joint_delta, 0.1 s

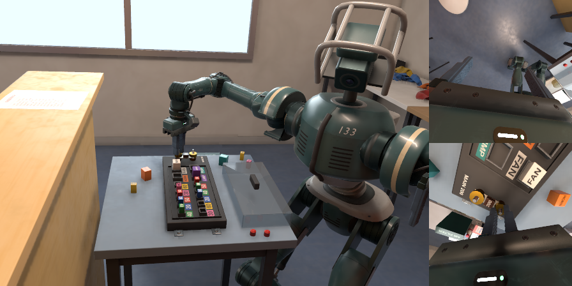R joints 62 95 -52 120 -83 98 -74, 322 -425 66, 0 0 -100, 98 18 0, 15. L joints -11 127 27 89 127 -101 16, 391 409 261, 0 0 -100, 0 -100 0, 110. Torso joints 240. Base. Camera 1020 497 620, -62 -66 -41, -75 66 6

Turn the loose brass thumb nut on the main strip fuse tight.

R489504495504497482621500 L498503501498501500500500 B500500500
